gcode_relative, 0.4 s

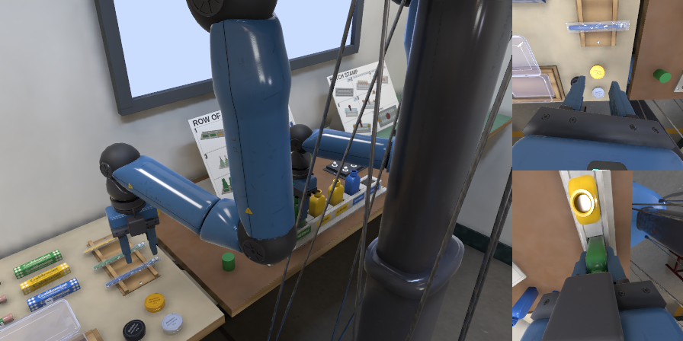R 263 -117 84, -1 0 -100, -100 0 1, 34. L 334 308 149, 0 0 -100, -22 -97 0, 45. Base. Camera -325 531 710, 66 -57 -49, -66 -75 -2

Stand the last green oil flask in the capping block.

T1 G91 G1 X0.0 Y0.2 Z-17.1 A0.0 B0.0 C0.0 S23.8
